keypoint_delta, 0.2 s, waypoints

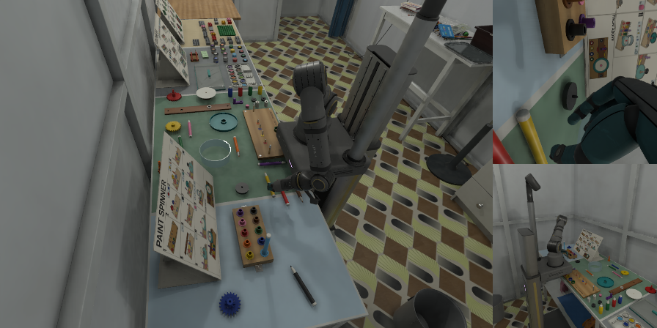R 149 797 611, -14 77 63, -98 0 -22, 17, tips 12 19 104, 13 60 106, 5 37 62. Base. Camera 858, 4 74 67, 100 -5 0

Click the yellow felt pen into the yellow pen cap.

R500512501495500499504500500t500503499i501495499m500500500 B500500500
